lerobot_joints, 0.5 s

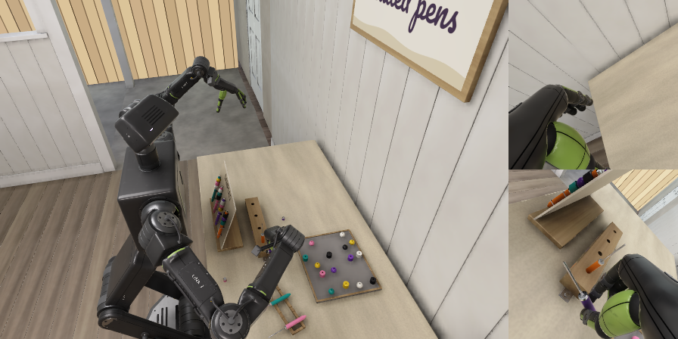R joints 57 60 -60 113 -73 70 124, 375 -167 86, 2 7 -100, -16 98 6, 1, tips 15 34 124, 16 56 125, 7 45 63, -10 42 57, -22 42 51. L joints 90 93 -44 116 -88 99 -151, 339 431 348, 0 0 -100, -99 -10 0, 96, tips 15 12 123, 21 -106 124, 4 -106 125, -13 -107 122, -28 -104 102. Torso joints 416. Base. Camera 205 -893 1035, 13 78 -62, 98 -20 -5
{"right_j1.pos": 57.1, "right_j2.pos": 59.9, "right_j3.pos": -60.5, "right_j4.pos": 112.7, "right_j5.pos": -72.8, "right_j6.pos": 70.1, "right_j7.pos": 123.7, "right_grip.pos": 1, "right_thumb_x.pos": 15.1, "right_thumb_y.pos": 34.4, "right_thumb_z.pos": 124.3, "right_index_x.pos": 16.0, "right_index_y.pos": 56.2, "right_index_z.pos": 125.4, "right_middle_x.pos": 6.8, "right_middle_y.pos": 44.9, "right_middle_z.pos": 62.8, "right_ring_x.pos": -10.0, "right_ring_y.pos": 41.9, "right_ring_z.pos": 56.5, "right_little_x.pos": -21.7, "right_little_y.pos": 41.5, "right_little_z.pos": 50.6, "left_j1.pos": 89.7, "left_j2.pos": 93.0, "left_j3.pos": -43.7, "left_j4.pos": 116.3, "left_j5.pos": -87.7, "left_j6.pos": 98.7, "left_j7.pos": -151.4, "left_grip.pos": 100, "left_thumb_x.pos": 15.0, "left_thumb_y.pos": 12.0, "left_thumb_z.pos": 123.1, "left_index_x.pos": 21.1, "left_index_y.pos": -105.7, "left_index_z.pos": 124.2, "left_middle_x.pos": 4.0, "left_middle_y.pos": -106.2, "left_middle_z.pos": 125.3, "left_ring_x.pos": -12.5, "left_ring_y.pos": -106.9, "left_ring_z.pos": 121.5, "left_little_x.pos": -28.1, "left_little_y.pos": -104.4, "left_little_z.pos": 102.2, "t1.pos": 415.6, "forward.pos": 0.0, "left.pos": 0.0, "turn_left.pos": 0.0}

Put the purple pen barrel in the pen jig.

{"right_j1.pos": 64.9, "right_j2.pos": 41.9, "right_j3.pos": -65.1, "right_j4.pos": 94.2, "right_j5.pos": -66.6, "right_j6.pos": 82.7, "right_j7.pos": 138.6, "right_grip.pos": 1, "right_thumb_x.pos": 17.0, "right_thumb_y.pos": 48.3, "right_thumb_z.pos": 119.2, "right_index_x.pos": 17.9, "right_index_y.pos": 41.9, "right_index_z.pos": 120.3, "right_middle_x.pos": 6.8, "right_middle_y.pos": 44.9, "right_middle_z.pos": 62.5, "right_ring_x.pos": -10.0, "right_ring_y.pos": 42.8, "right_ring_z.pos": 55.7, "right_little_x.pos": -21.0, "right_little_y.pos": 40.8, "right_little_z.pos": 51.1, "left_j1.pos": 89.6, "left_j2.pos": 93.0, "left_j3.pos": -43.7, "left_j4.pos": 116.3, "left_j5.pos": -87.6, "left_j6.pos": 98.7, "left_j7.pos": -151.4, "left_grip.pos": 100, "left_thumb_x.pos": 15.0, "left_thumb_y.pos": 11.9, "left_thumb_z.pos": 123.1, "left_index_x.pos": 21.1, "left_index_y.pos": -105.6, "left_index_z.pos": 124.2, "left_middle_x.pos": 3.9, "left_middle_y.pos": -106.2, "left_middle_z.pos": 125.3, "left_ring_x.pos": -12.6, "left_ring_y.pos": -106.9, "left_ring_z.pos": 121.5, "left_little_x.pos": -28.2, "left_little_y.pos": -104.4, "left_little_z.pos": 102.2, "t1.pos": 415.6, "forward.pos": 0.0, "left.pos": 0.0, "turn_left.pos": 0.0}
